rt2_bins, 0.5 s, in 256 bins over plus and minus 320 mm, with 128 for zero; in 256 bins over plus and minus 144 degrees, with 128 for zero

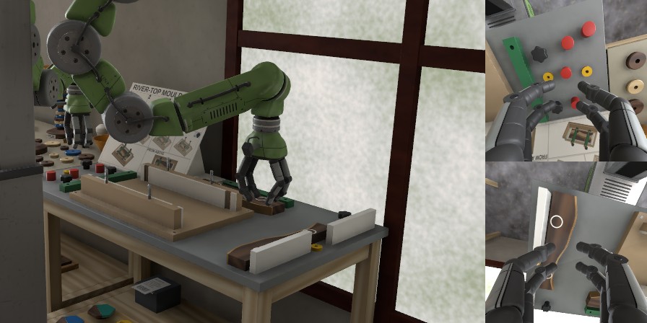R 350 -351 914, 1 1 -100, -24 97 0, 31, tips 19 -23 147, 18 24 147, -18 23 147, -18 -23 147. L 380 430 892, 0 -1 -100, 26 97 -1, 34, tips 18 25 146, 18 -25 147, -18 -25 147, -18 25 147. Base. Camera -691 -1241 1333, 71 66 -24, 68 -73 4

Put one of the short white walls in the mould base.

0 120 105 108 128 128 118 191 128 128 128 128 128 128 128 128 128 128 128 128 128 128 128 128 128 128 186 128 128 128 128 128 128 128 128 128 128 128 128 128 128 128
